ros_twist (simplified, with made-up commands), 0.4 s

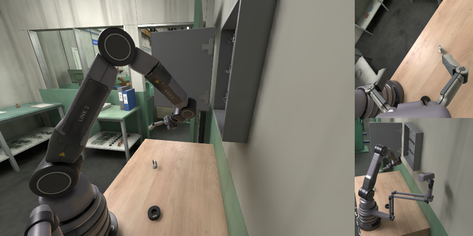R 359 46 342, -15 77 -62, 96 -2 -27, 92. Camera 42 -431 607, 63 69 -35, 74 -67 0

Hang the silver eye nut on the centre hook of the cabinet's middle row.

twist: {linear: {x: 0.037, y: 0.069, z: -0.139}, angular: {x: 0.16, y: -0.05, z: 0.71}}
gripper: {position: 0.092}
